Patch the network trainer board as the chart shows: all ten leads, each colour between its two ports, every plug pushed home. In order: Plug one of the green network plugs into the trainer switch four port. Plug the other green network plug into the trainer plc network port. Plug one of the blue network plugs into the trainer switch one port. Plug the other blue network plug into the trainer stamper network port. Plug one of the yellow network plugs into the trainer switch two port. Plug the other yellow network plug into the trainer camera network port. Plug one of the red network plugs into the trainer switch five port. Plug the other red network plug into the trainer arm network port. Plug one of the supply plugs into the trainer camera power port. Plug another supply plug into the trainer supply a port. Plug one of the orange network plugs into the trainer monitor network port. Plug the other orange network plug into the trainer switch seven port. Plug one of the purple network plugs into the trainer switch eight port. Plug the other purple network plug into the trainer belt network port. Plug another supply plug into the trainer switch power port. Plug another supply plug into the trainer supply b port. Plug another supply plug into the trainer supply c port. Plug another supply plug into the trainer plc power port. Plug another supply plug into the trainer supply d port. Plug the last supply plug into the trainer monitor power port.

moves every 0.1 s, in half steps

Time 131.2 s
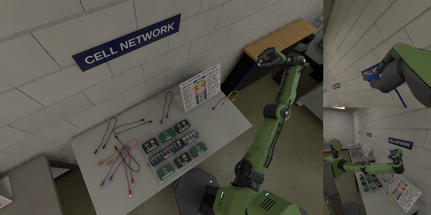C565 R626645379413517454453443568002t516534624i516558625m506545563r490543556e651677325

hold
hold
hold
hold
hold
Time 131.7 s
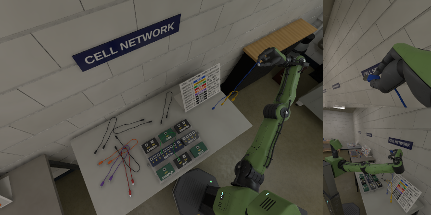C565 R626645379413517454453443568002t516534624i516558625m506545563r490543556e651677325

hold
hold
hold
hold
hold
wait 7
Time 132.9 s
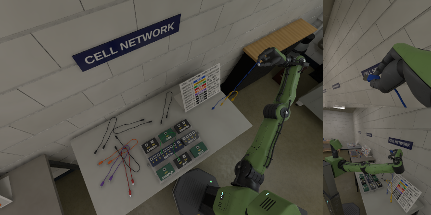C565 R626645379413517454453443568002t516534624i516558625m506545563r490543556e651677325

hold
hold
hold
hold
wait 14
Rt504530487i506472486
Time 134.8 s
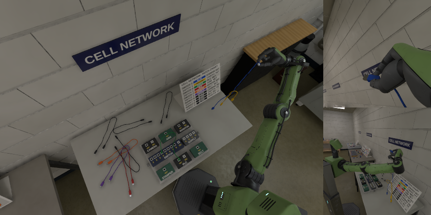C565 R626645379413517454453443568002t516534624i516558625m506545563r490543556e651677325

hold
hold
hold
hold
hold
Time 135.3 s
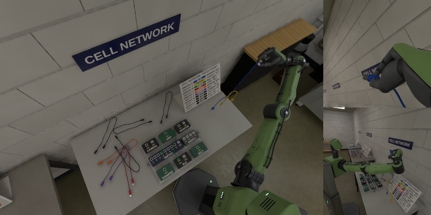C565 R626645379413517454453443568002t517534624i516558625m506545563r490543556e651677325

hold
hold
hold
hold
hold
